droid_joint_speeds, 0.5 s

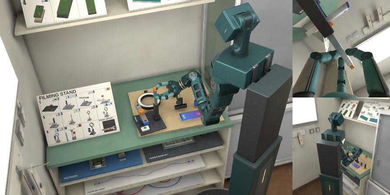R joints 32 17 99 54 -96 -99, 520 -5 208, 36 93 -1, -45 19 87, 16, tips 0 -14 150, 18 11 152, -11 7 149. Torso joints 672. Base. Camera -513 991 1375, 58 -51 -64, -71 -70 -7

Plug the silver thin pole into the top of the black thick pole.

[0.00, -0.01, -0.03, 0.00, 0.02, -0.03, 1.00, 0.000, 0.000, 0.000, 0.000, 0.000, 0.000, 0.000, 0.000, 0.000, 0.000, 0.000, 0.000, 0.000]
